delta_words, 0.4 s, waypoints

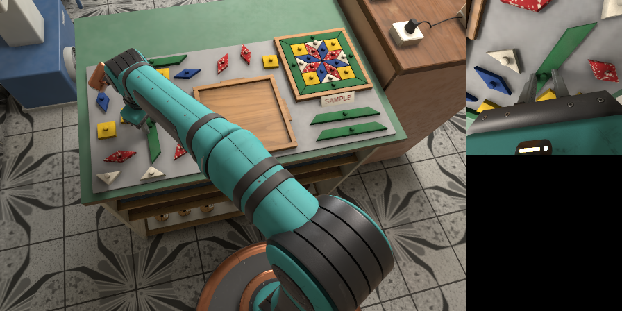R -201 781 449, 0 100 0, -46 0 -89, 31. Base. Camera 815, 4 91 41, 100 -5 0

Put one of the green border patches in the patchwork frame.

R right 0 tipaway 0 close 31 B500500500
